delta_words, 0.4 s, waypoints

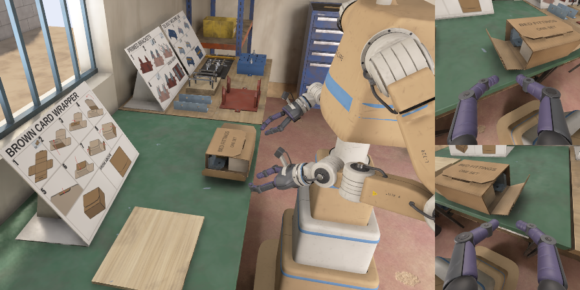R 196 616 1127, -81 54 -23, -20 11 97, 30, tips 0 -24 146, 0 23 147. L 130 616 813, -65 54 53, 56 -12 82, 30, tips 0 24 146, 0 -23 147. Base. Camera 664, 1 52 85, 100 -2 0

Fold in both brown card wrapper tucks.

R left 42 away 1 tipnear 5 cw 5 tipright 2 close 1i500500500 L left 38 away 17 tipaway 4 ccw 5 tipright 4 open 1t500499500i500500500 B500500500
